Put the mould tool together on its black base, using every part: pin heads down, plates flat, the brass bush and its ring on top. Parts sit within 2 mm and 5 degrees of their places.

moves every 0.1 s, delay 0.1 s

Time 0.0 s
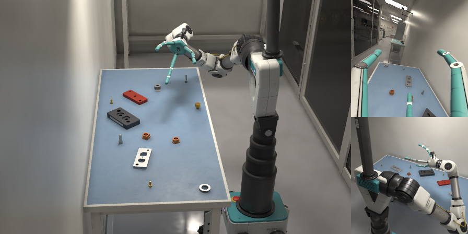C531 R500735755483510402404523519175t500404700i583548700m417548700e562790866

R501499499
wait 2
Re505500498
hold
R501500498e510498496
Re511497495
Re514496494
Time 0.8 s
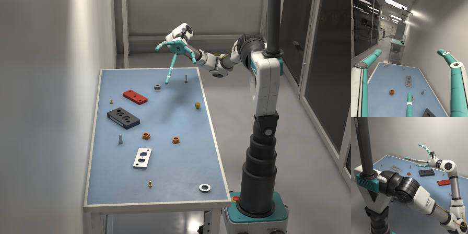C531 R500735755483510402404523519175t500404700i583548700m417548700e564789865

Re514495494
Re515493494
R501500499e516492493
Re517491493
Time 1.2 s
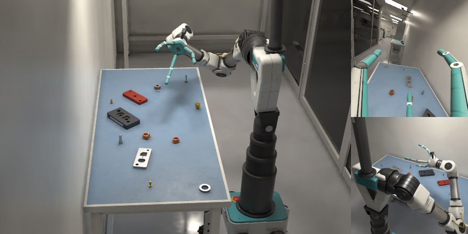C531 R500735755483510402404523519175t500404700i583548700m417548700e568786863

Re518490492
Re519488492
Re519487491
Re519485492
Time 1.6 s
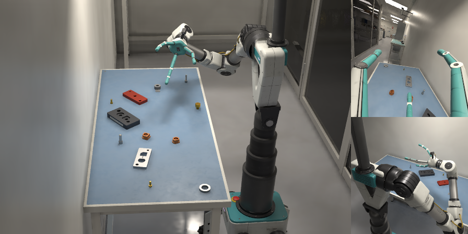C531 R500735755483510402404523519175t500404700i583548700m417548700e574782860

Re519485492
Re518484492
Re518484492
Re518483492
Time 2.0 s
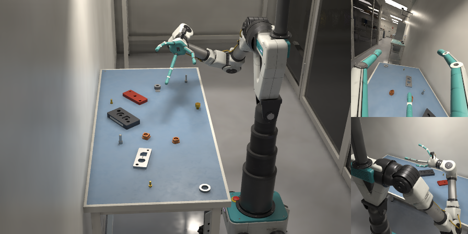C531 R500735755483510402404523519175t500404700i583548700m417548700e579777857

Re517482492
Re517482492
Re516482492
Re515481492
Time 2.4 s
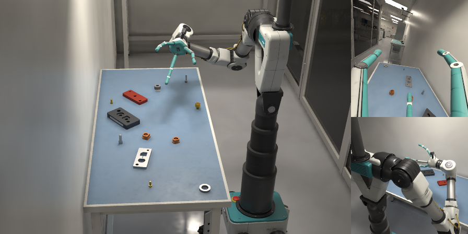C531 R500735755483510402404523519175t500404700i583548700m417548700e585772854

Re515480493
Re515480493
Re514480493
R502499499e513480493
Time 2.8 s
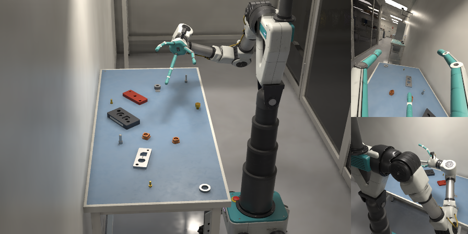C531 R500735755483510402404523519175t500404700i583548700m417548700e589765851

Re512480493
Re511480493
Re511479493
R501498499e510479493
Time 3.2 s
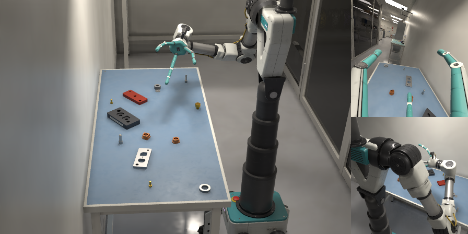C531 R500735755483510402404523519175t500404700i583548700m417548700e593759849

Re508481494
Re507485496
Re505488497
Re504490498
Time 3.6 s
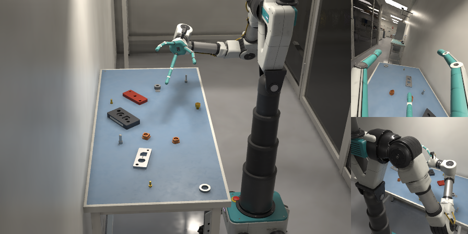C531 R500735755483510402404523519175t500404700i583548700m417548700e595753847

hold
Re502494499
hold
hold
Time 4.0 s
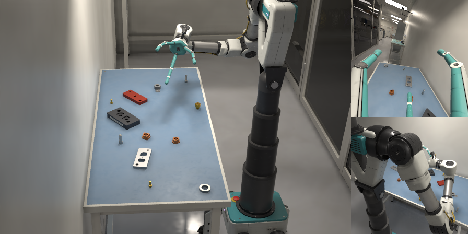C531 R500735755483510402404523519175t500404700i583548700m417548700e596751846

hold
hold
B500500502
B502502511
B504504526
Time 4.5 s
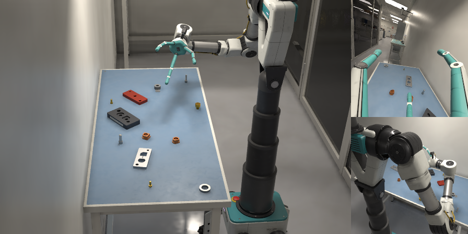C531 R500735755484510402404523518175t500404700i583548700m417548700e595751846

B506506543
B507508557
B508510566
B509511570
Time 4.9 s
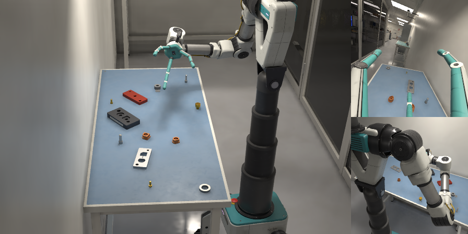C531 R497735738497510401403523505175t500404700i583548700m417548700e577751839

B510511570
B509510566
B507508557
R502498501 B506506544
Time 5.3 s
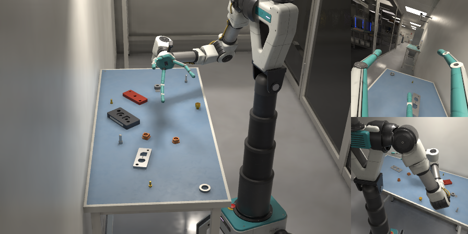C531 R498735711517510402404523486175t500404700i583548700m417548700e556751827

B504504528
hold
hold
hold
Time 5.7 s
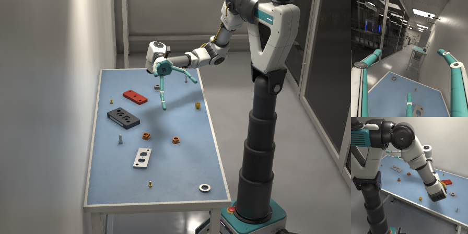C531 R499735702524511403405523479175t500404700i583548700m417548700e552751824

hold
hold
hold
hold
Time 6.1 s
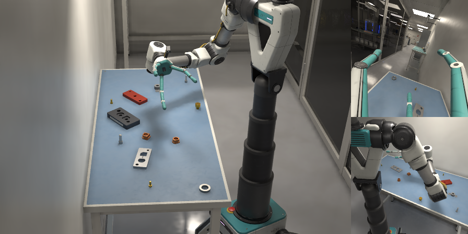C531 R499735703523510403405523479175t500404700i583548700m417548700e552751824

hold
hold
R493500501505502501500t500503500i497499500m503499500
R484501503511503501500t500509500i492496500m508496500
R476506505516505502500t500512500i490494500m510494500
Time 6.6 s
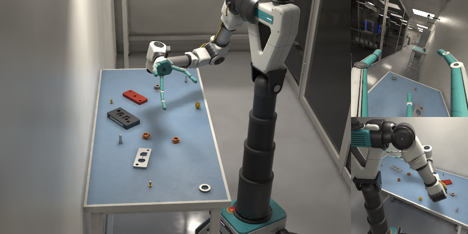C531 R498735703522513403405523481174t500406700i581547700m419547700e549749825

R474511505519506502500t500511500i491494500m509494500
R475516505521507503500t500511500i491494500m509494500
R478517505522508503500t500511500i491495500m509495500
R480519504521509504500t500511500i491495500m509495500
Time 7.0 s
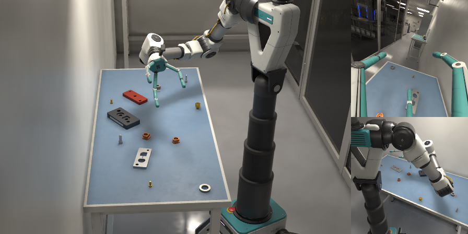C531 R489741705516534407403523492142t500423700i567539700m433539700e538741831

R482520504521510504500t500511500i490495500m510495500
R483520503520510504500t500511500i490495500m510495500
R484520503520511504500t500511500i490494500m510494500
R485521503520511505500t500511500i490494500m510494500
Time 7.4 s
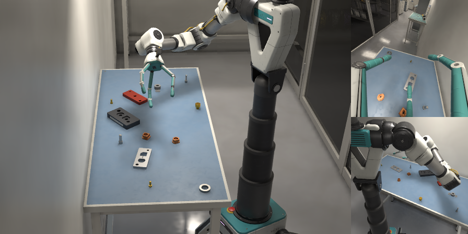C531 R481750707504556417402519508113t500438700i555532700m445532700e529734835

R485520503520511506500t500511500i490494500m510494500
R486521503520512506500t500511500i490494500m510494500
R485521502519512506500t500512500i490494500m510494500
R485522502519513507500t500512500i490494500m510494500
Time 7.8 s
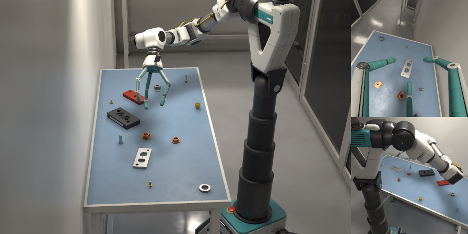C531 R475758709490573432404510525083t500453700i542524700m458524700e521729833

R484522503518513507500t500503499i496498499m504498499
R484522503518513508500t500513498i484490497m516490497e487506479
R483523504517513508500t500503500i497498500m503498500
R480522504517513509500t500509499i490494499m510494499
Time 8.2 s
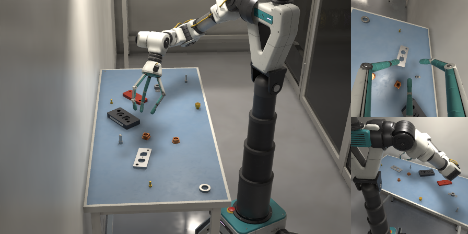C531 R468767711475584451408495539052t500467698i528516698m472516698e516731825

R478521505516513509500t500496501i505503501m495503501
R478515506515512509500
R481510506512510508500m495503501
R488504504508507505500
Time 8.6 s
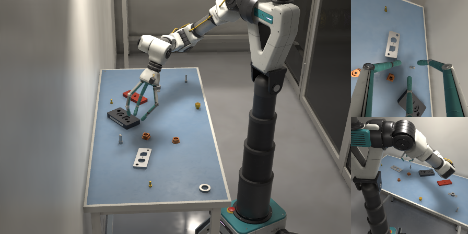C531 R460775714461587471416479549058t500464700i531518699m469518699e512733817

hold
R499499500
hold
hold
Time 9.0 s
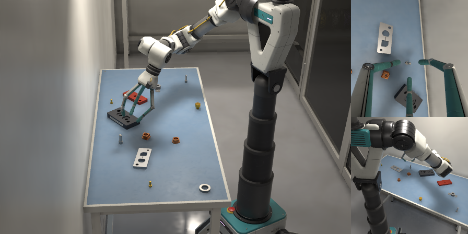C531 R457775716457587477419474552060t500464700i532518699m469518699e512733815

hold
hold
hold
R503498499
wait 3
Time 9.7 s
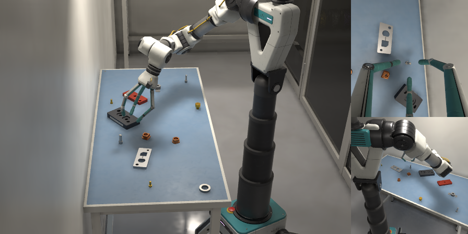C531 R457775716457587477419474552060t500464700i532518699m469518699e512733815

hold
R496500499503500494500t500506500i496498500m505498500
R491501499506500488500t500511500i491495500m510495500
R487504499509500483500t500512500i490495500m510494500
R487506498510500481500t500505500i490494500m509495500
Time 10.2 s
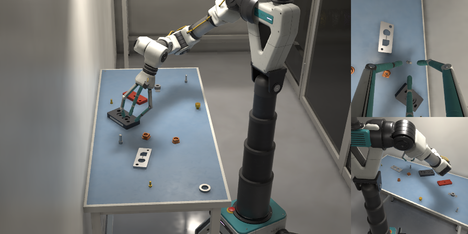C531 R455776716466593482416479551040t500475700i524514699m477513699e507732810

R489508498510500481500t500505500i496498500m504497500
R489509499510500481500i497498500m502498500e474484470
R489512499510500481500t500506498i495497498m506497498e473479471
R486514499510500482500t500501500i499499500m501500500e473477472
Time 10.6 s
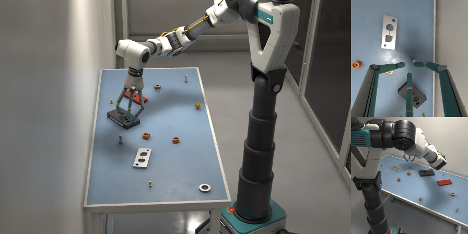C531 R452781716488599494413493549027t500480699i517510699m483510699e499728799

R483522501507500487500
R481528502
R484529503
R487523503500500500500
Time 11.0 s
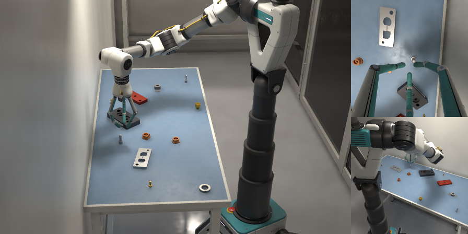C531 R447789717500600500413500549027t500480700i518510699m483510699e495725792

R493514501
hold
hold
hold
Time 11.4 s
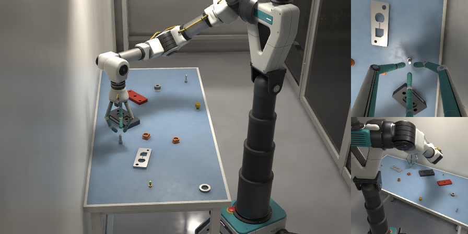C531 R444793717500600500413500549028t500480700i518510699m483510699e495725792

hold
hold
R501503496t500501500i499500500m501499500
R501507493t500506498i494497498m506496498
R501513492t500502500i499500500m501499500
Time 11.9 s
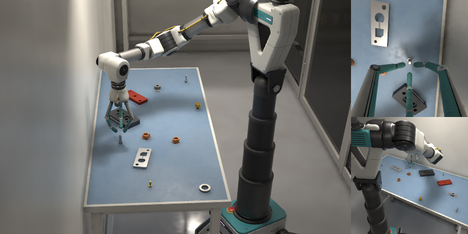C531 R445794717500600500413500549026t500481699i517510699m483510699e495726791

R500517494t500502500i498499500m503498500
R501517497t500498501i502501501m498501501
R502515499i501500501
hold
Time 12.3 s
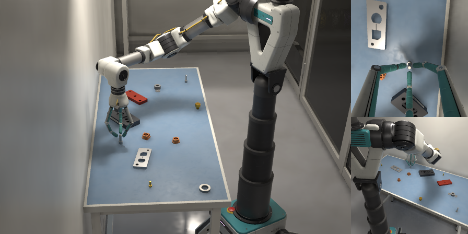C531 R444799715500600500413500549022t500483699i515509699m486508699e496727789

hold
R501500499
hold
hold
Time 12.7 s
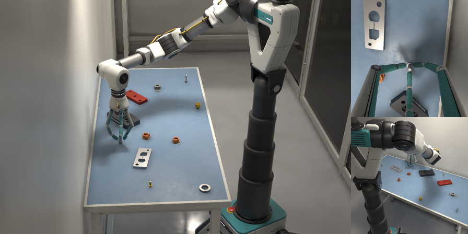C531 R444801715500600500413500549023t500482699i516509700m485509699e496727789

hold
Rt500505500i495498500m504498500
hold
Rt500505500i495498500m504498500
Rt500505500i496497500m504498500
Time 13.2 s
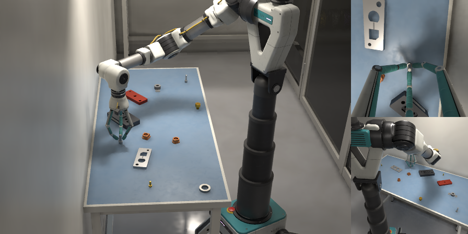C531 R444801715500600500413500549015t500487699i512507700m488507699e496727789

Rt500505500i496497500
Rt500501500i496497500m504498500
Rt500503499i496497498m504498499
Rt500507497i491495496m509495496
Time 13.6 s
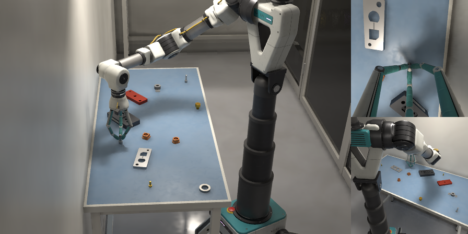C531 R444801715500600500413500549009t500489700i509505700m490506700e496727789

Rm508495496
hold
hold
R502488501500500501500
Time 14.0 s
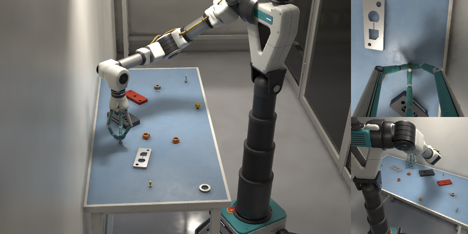C531 R444801715500600500413500549008t500490699i509505700m491505699e496727789

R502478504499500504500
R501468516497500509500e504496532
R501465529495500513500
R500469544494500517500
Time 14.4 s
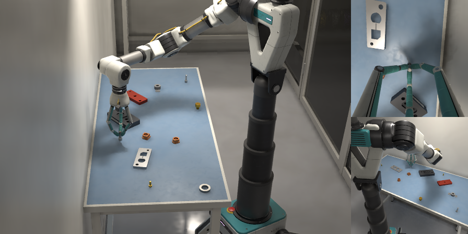C531 R444795717494600498413496549008t500490699i509505700m491505699e497726797

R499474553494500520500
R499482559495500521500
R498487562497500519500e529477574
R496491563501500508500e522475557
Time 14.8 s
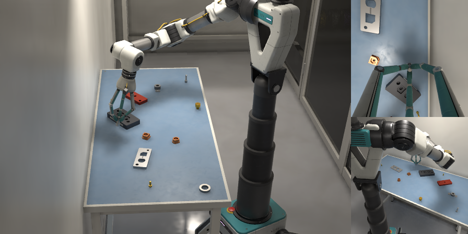C531 R441786737469595491416477550000t500494698i505503698m494503697e505720823

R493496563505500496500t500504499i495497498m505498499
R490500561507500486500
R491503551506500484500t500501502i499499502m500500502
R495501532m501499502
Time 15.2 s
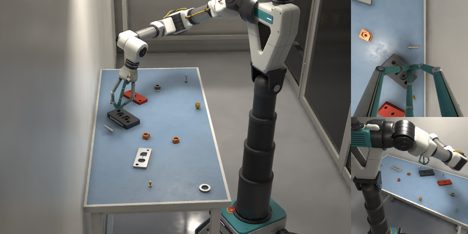C531 R438786758477597496415482549000t500494699i505503699m494503699e507713833

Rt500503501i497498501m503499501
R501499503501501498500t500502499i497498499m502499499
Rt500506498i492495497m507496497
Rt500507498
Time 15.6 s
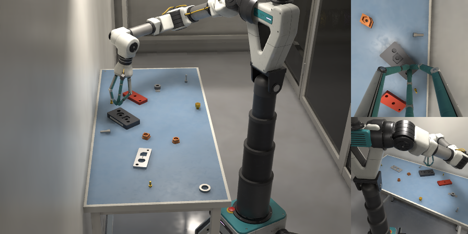C531 R438786762482598498414485549000t500494700i505503701m494503700e507712834

Rt500506498
Rt500506498i502501500m498501500
hold
Rt500506498i502501500
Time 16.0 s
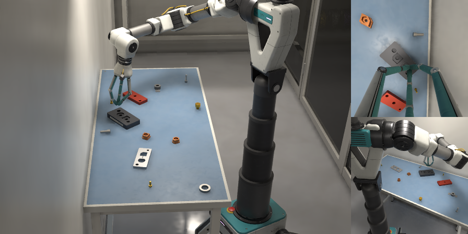C531 R438787762482598498414485549000t500496700i506505701m493505700e507712833

Rt500506498i503500500m498500500
Rt500506498m497500500
Rt500506498i503500500
Rt500506497i503500499m498500499
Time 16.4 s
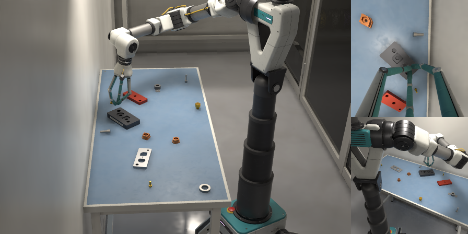C531 R438787762482598498414485549004t500502698i510507701m490506700e507712833

Rt500506497m498501499
Rt500506497i502501499m498501499
Rt500506497i502501499m497501499
Rt500506497m497502500
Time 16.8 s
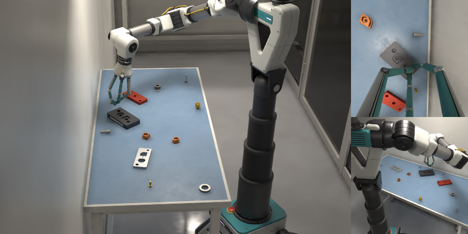C531 R438787762482598498414485549013t500509694i513507700m487507699e507712833

Rt500506497i503501500m496502501
Rt500506497i503502500m497502501
Rt500506497i503502500
Rt500505497
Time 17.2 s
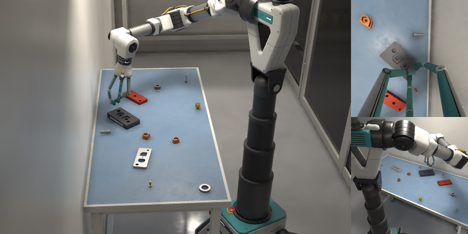C531 R438787762482598498414485549024t500518690i516509699m483510700e507712833

Rt500505497
Rt500505497
Rt500505497
Rt500505497
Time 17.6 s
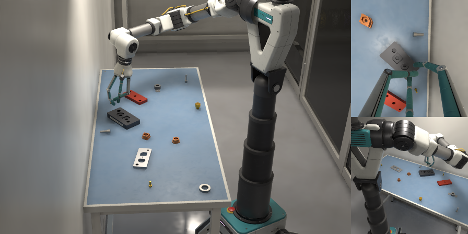C531 R438787762482598498414485549029t500524686i517510699m483510700e507712833

Rt500505497
Rt500505496
Rt500505496
Rt500505496
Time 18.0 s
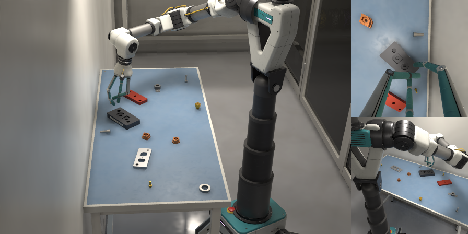C531 R438787762482598498414485549034t500531681i517510699m483510700e507712833

Rt500505496
Rt500505496
Rt500505496
Rt500505496
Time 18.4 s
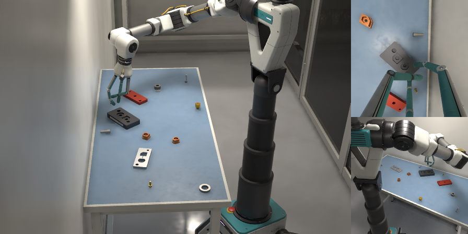C531 R438787762482598498414485549038t500538676i517510699m483510700e507712833

Rt500505496
Rt500504496
Rt500504496
R501496497500499501500t500508490
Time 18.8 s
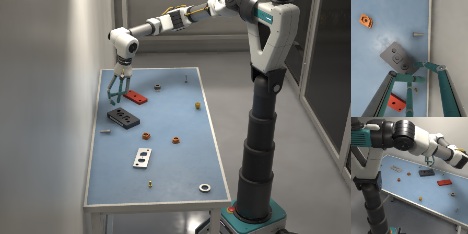C531 R438787762482598498414485549042t500544670i517510699m483510700e507712833

R501491492501496502500t500508490
R500491484502492504500t500506491
R499497473503487507500t500503492
R499506465504483509500t500502494
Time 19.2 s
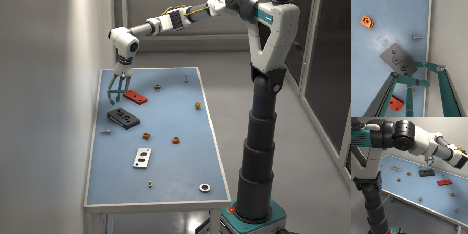C531 R438785758479598498411481542048t500552657i517510699m483510700e505713831

R498512461505481510500
R498515459506480510500
R498518459506480510500
R498520459507480510500
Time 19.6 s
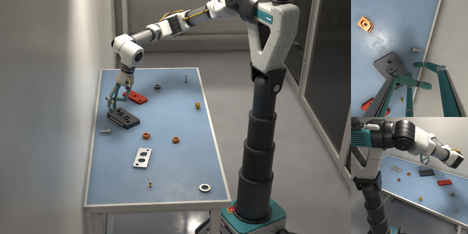C531 R435791743467594498407468517049t500553654i517510699m483510700e503717824

R498523460507481510500
R498523465507484509500
R499523476505489507500
R500519486503494504500
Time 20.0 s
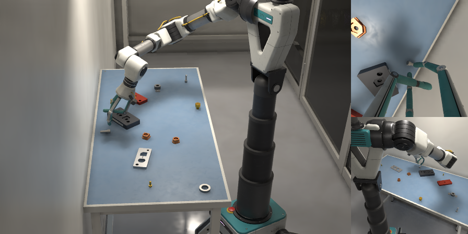C531 R434798733459591499409459499049t500553654i517510699m483510700e501722815

R501511495501497502500
hold
hold
hold
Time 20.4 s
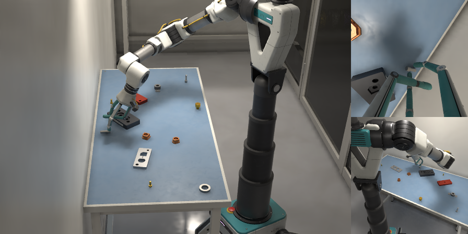C531 R434801732458591498409458496049t500553654i517510699m483510700e501724814

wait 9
R498501501
R494503503
R490505506e502502501
R488505507
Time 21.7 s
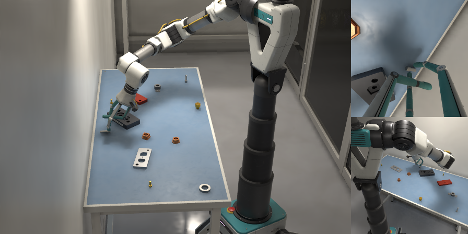C531 R432802732458591499409458496049t500553654i517510699m483510700e501724814

R488506508
R488507508
R492509505
R496511503
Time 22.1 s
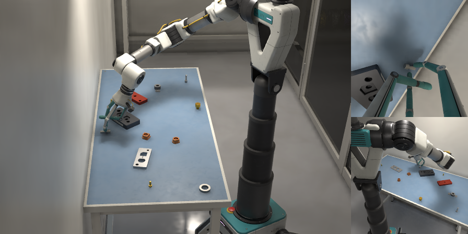C531 R428804735458591498409458496049t500553654i517510699m483510700e502724814

R500511501
R501509500
hold
hold
